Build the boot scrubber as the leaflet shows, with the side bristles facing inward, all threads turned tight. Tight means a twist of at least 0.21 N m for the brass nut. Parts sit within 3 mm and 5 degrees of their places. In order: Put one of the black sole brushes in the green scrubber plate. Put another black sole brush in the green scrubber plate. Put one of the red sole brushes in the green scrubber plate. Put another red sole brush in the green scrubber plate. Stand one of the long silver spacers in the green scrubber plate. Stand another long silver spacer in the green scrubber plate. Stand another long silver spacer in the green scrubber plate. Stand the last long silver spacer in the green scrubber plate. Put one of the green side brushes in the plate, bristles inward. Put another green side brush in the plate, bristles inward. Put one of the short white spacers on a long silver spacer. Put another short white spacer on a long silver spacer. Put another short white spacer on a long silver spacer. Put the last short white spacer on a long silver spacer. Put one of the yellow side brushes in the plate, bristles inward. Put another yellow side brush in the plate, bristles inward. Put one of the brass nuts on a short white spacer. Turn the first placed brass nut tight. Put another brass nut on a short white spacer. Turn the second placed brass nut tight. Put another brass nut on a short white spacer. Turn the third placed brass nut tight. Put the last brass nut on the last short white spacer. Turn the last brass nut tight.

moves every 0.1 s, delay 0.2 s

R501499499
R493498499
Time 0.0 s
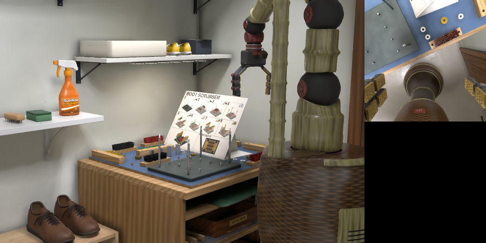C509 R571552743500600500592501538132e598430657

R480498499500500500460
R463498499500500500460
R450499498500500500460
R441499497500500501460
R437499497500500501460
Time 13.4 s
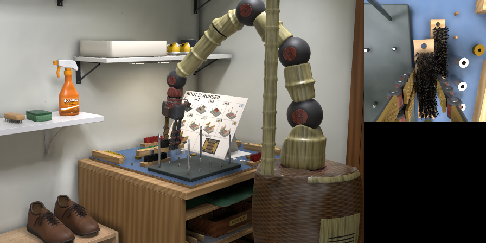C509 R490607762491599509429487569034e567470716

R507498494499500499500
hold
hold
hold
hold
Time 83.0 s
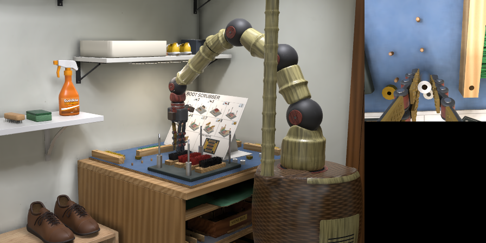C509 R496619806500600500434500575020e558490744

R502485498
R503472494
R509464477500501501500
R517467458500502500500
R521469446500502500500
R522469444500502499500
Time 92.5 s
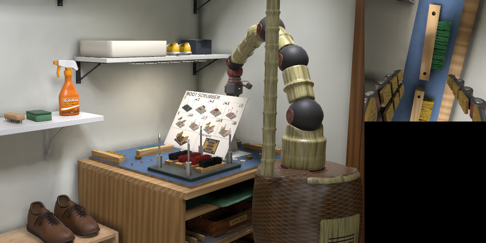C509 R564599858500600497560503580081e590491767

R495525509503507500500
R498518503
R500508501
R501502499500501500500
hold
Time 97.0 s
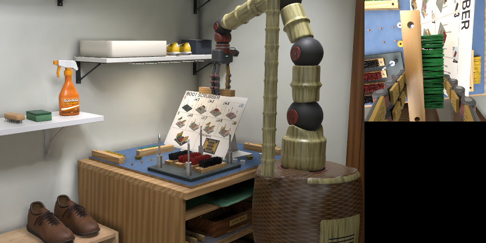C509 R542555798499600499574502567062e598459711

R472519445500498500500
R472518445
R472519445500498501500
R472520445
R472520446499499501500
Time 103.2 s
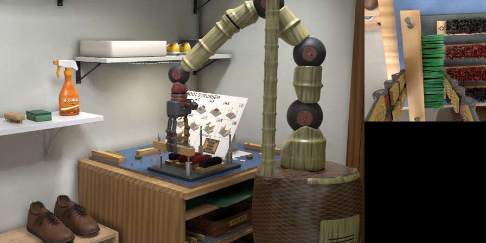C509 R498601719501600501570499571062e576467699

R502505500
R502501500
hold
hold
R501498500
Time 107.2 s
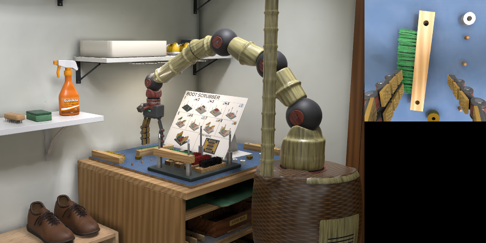C509 R466614808499600501571502430082e542504747

R499498505
hold
hold
hold
R501505498
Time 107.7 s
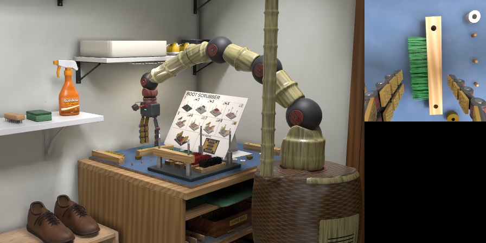C509 R464614813500600500564500423082e541507749

R502512497
R502517497
R502514499
R501509500
R502505499500500500471
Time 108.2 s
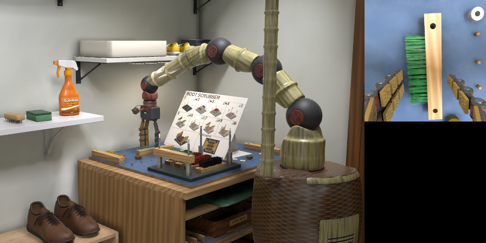C509 R464619812500600500564500423082e539510750

R502502499
R502501499
R501500500
hold
hold
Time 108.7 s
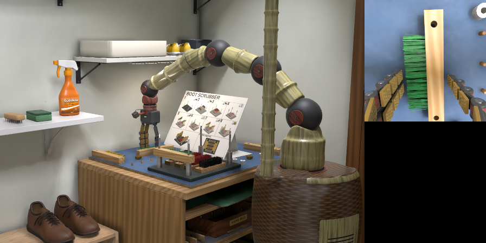C509 R464622812501600500564500423080e539511750

hold
hold
hold
hold
R503485498
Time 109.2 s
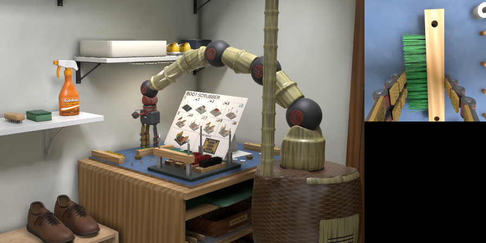C509 R464623812501600500564500423062e539511750

R506475494501497501500
R516472483502488502500
R529481469503479502500
R535482462502474501500
R535478462501472500500
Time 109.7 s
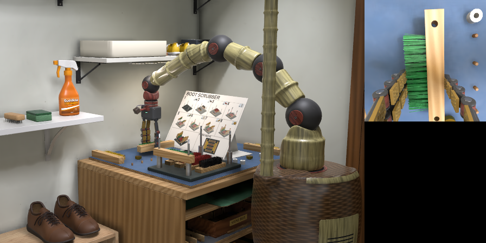C509 R470615806498600503575503434062e546499744

R533476464500471499500
R534476464499471498500
R534475464499471497500
R534475463499471497500
R534475463499472498500
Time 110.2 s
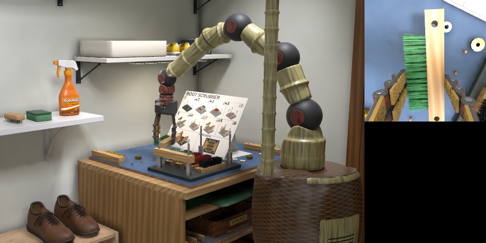C509 R487605787496600503597504478062e561481730

R535474464499472498500
R535474465499471498500
R535474466500471498500
R537475466499471498500
R538475468499472498500
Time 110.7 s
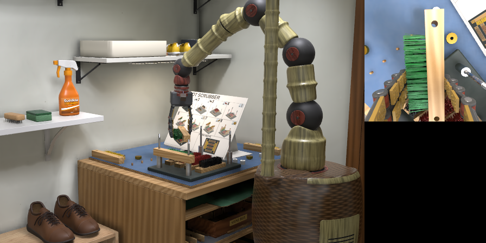C509 R502594771497600502597502523062e578468715

R540477471499474498500
R540479475499476498500
R536482479499481498500
R531484483499486498500
R523488487499492498500
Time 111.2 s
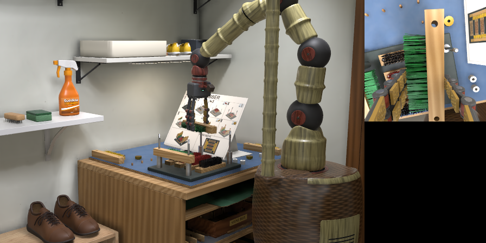C509 R521584756498600501577501564062e597461701

R515491490
R508494494
R503496497500500499500
hold
R501498500
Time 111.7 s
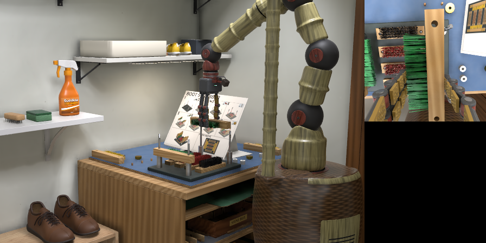C509 R529580751500600500570500571062e603459697

hold
hold
R507499506500500501500
R513500513
R516502516500500501500
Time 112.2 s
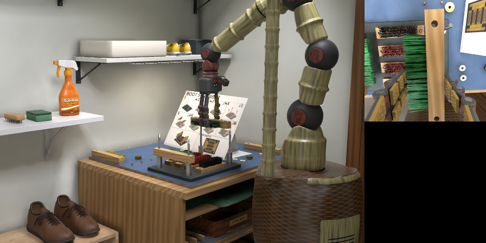C509 R529580751500600500570500571062e603459697

R514503514
R510505509
R505507504
R502508501
R502507499
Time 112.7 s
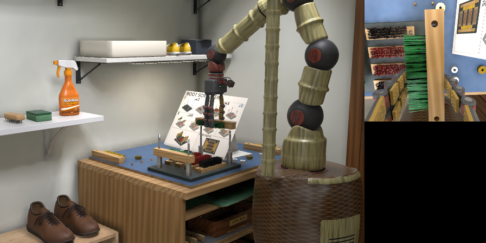C509 R535582758499600500570501571062e603460698

R502506499
R502506499500500501500
R501507499
R501507499
hold
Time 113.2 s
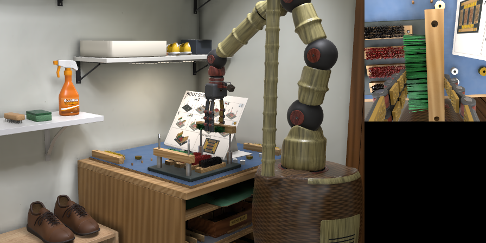C509 R535588758499600500570501571062e601460700

hold
R502500500
R502498501
R501498501
R500498500
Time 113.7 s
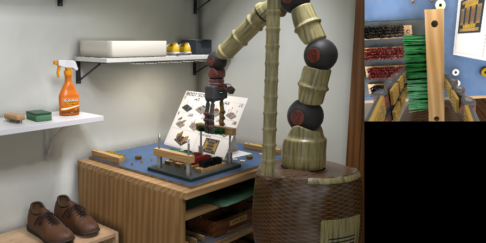C509 R535588758499600500570501571062e601461700

hold
R501498497
hold
R503498497
hold
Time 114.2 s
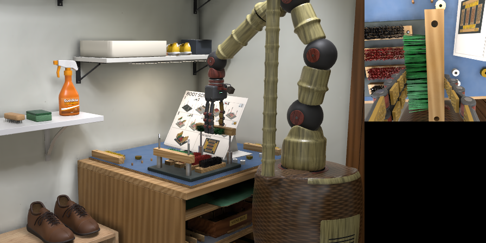C509 R535588758499600500570501571062e601461700

R503498499
R503498500
R503498501500500500500
R502499500
hold
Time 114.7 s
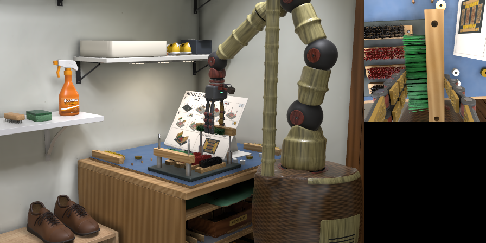C509 R535588758498600500570501571062e601460700

R501500499
R501500499
hold
hold
hold
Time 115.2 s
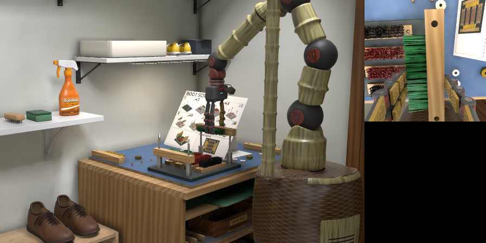C509 R535589758499600500570501571062e601461700

R501506499
R501515499
R501524499
R502526499
R502525499
R502523499
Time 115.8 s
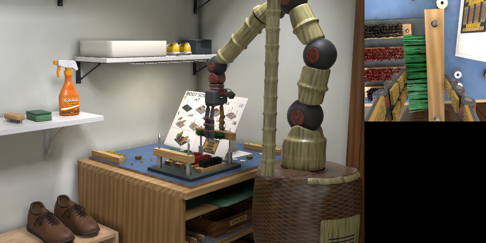C509 R535596758499600500570501571062e597462704

R502518499
R502512499
R502505499
hold
hold
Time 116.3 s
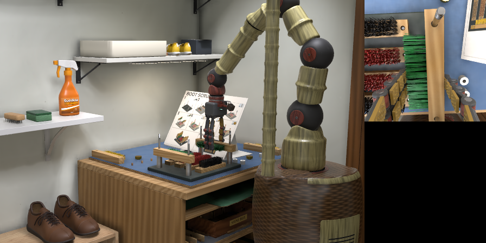C509 R535606758499600500570501571062e593465707

R502500499500500500511
hold
hold
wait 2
R501498500
hold
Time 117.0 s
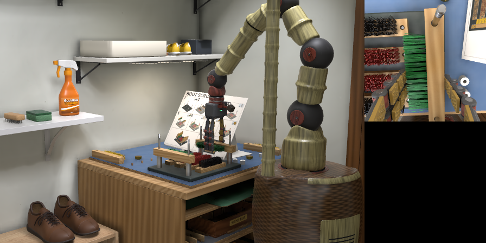C509 R536607758499600500570501571069e593465707

hold
hold
hold
R501487500
R503476501500500500467
R514470508499500501500
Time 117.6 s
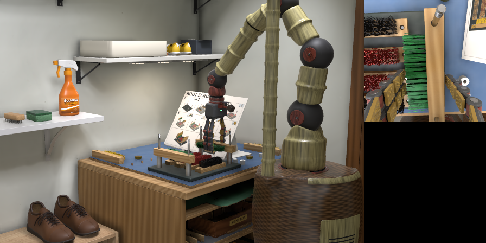C509 R535605758499600500570501571073e593464707

R528474515497500502500
R540484525
R545497528499499500500
R541514523
R532525516501499497500
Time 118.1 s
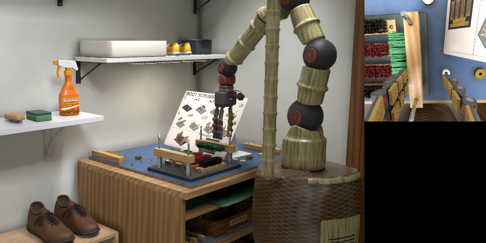C509 R549596767496600497569505572057e602462703

R520530506502499497500
R509528499503498497500
R503522496
R501514496
R501507498
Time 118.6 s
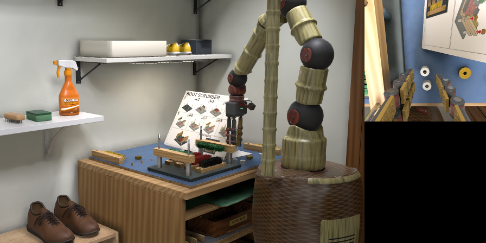C509 R558609770499600499568501573041e599465710

hold
hold
hold
R501508500
R501518500
R502524500
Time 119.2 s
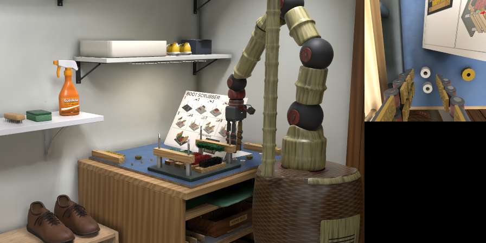C509 R558611770499600500568501573041e598465712

R501522500
R502516499
R502510498501500500471
R502504499
R501502499
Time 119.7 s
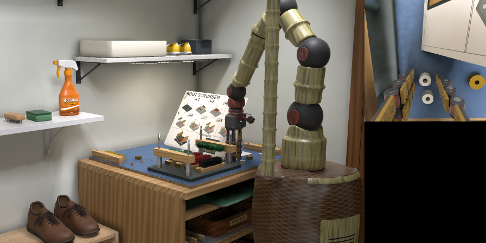C509 R558622770500600500568500573041e593469718

hold
hold
hold
hold
hold
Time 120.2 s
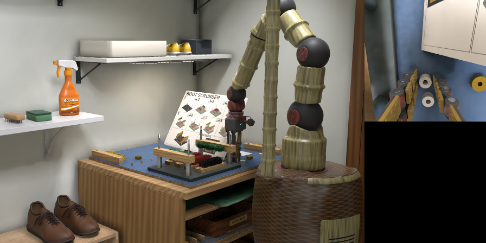C509 R558623770500600500568500573021e593470719

hold
hold
R501486500
R499472500
R491458502
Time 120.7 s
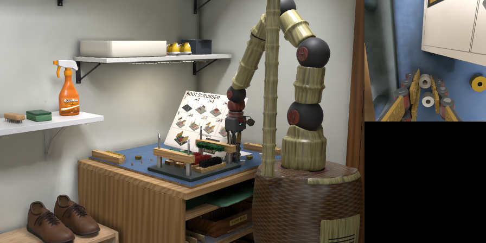C509 R558622770500600500568500573020e593469718

R481452504
R471448509
R466448512
R463449512
R461451512
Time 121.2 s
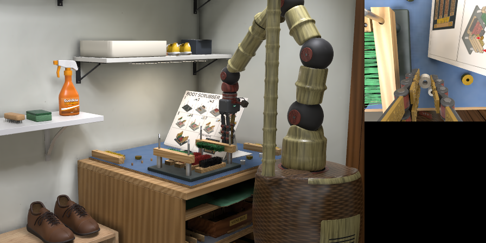C509 R547599773500600501568500573020e597463709

R460456511
R460464511
R463479509
R467493507
R475501504
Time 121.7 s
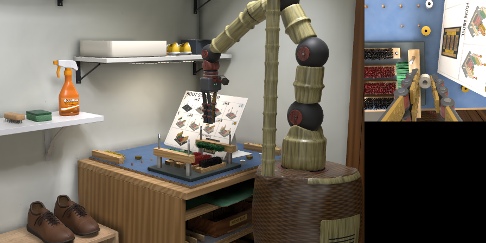C509 R527580779500600500568500573020e592462711

R483500502
R493499500
hold
hold
hold
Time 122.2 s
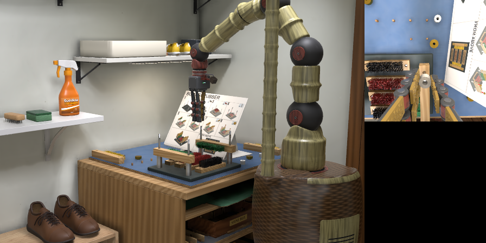C509 R519580780500600500568500573020e587464714

hold
hold
R504502495
R508505492
R507507493
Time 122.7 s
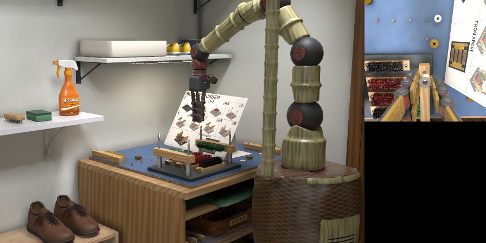C509 R519581780500600500568500573020e587464714

R504507497
R502508499
R501508500
R501507499
R502507499
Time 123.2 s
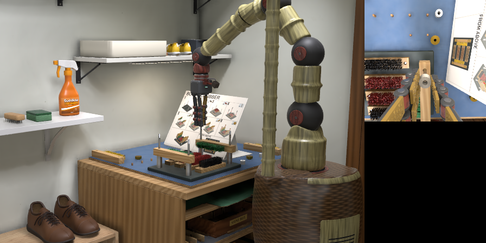C509 R521585778500600500568500573020e587464714

R502507499
R501506500
R501503500
hold
hold
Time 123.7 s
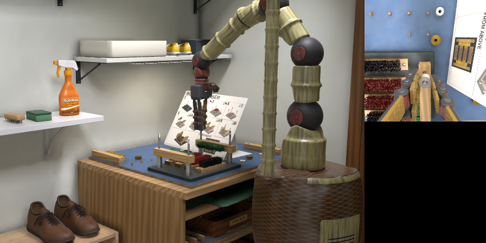C509 R521589778500600500568500573020e586465716

R502505499
R501513499
R501519499
R501519499
R502516499
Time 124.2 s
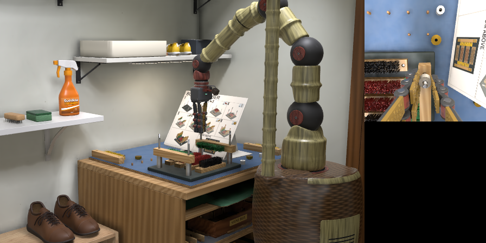C509 R521594778500600500568500573020e584467717

R502510499
R502504499
hold
hold
R501499499500500500512
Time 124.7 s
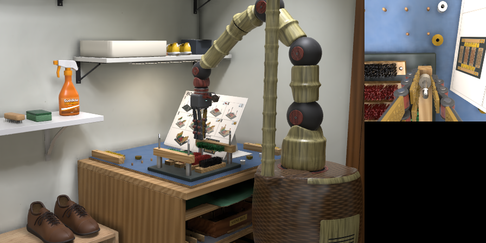C509 R521599778500600500568500573020e582468719

hold
hold
hold
hold
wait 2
R502498500
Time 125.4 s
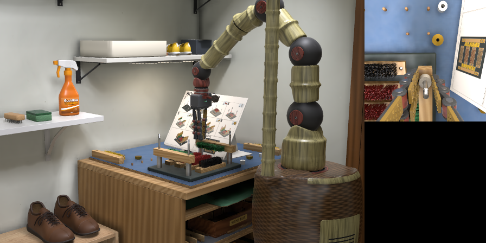C509 R521599778500600500568500573030e582468719

hold
hold
hold
R501487499
R501474500500501500500
R499460502500503500500
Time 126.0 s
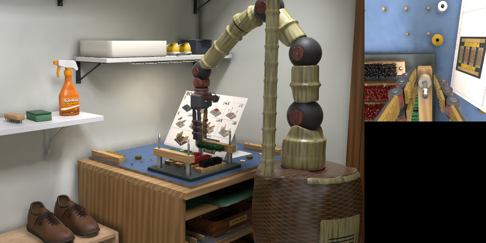C509 R521598778500600500568500573032e583468718

R496458505500506500500
R489476514500516500500
R482501523499527500508
R480521529499532500500
R481525531500533501500
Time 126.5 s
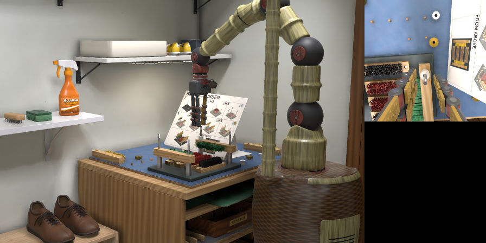C509 R518585781500600500578500562032e583467719

R485525530500532501500
R487525529501532501500
R487527529501532500500
R486528529501531500500
R487527528501529500500
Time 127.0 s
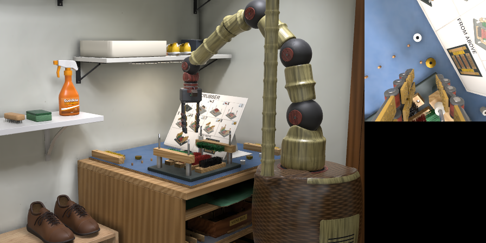C509 R508599798500600499600500505040e571477733

R489525526501526500500
R492521521501522501500
R494518516501517501500
R496514510501511501500
R498511505501507500500
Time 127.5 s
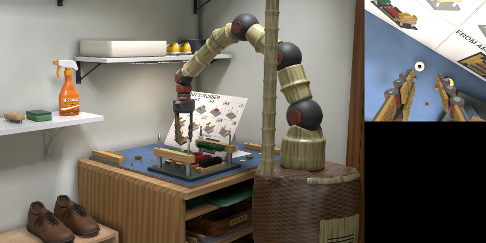C509 R502611810500600499594499466040e563487745

R500506502
hold
hold
hold
R502507499501500501500
